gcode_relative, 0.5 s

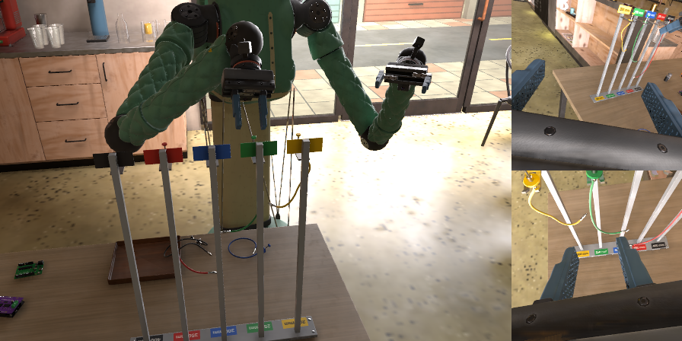R 904 -260 458, 73 -15 -67, -11 -99 11, 44. L 765 204 449, 75 -66 -7, -66 -75 0, 110. Camera 1742 -509 815, -84 26 -48, 30 95 -1

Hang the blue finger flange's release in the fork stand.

T1 G91 G1 X-75.0 Y36.6 Z-68.3 A-26.0 B15.3 C12.7 S31.6
T2 G91 G1 X0.9 Y-0.6 Z-0.5
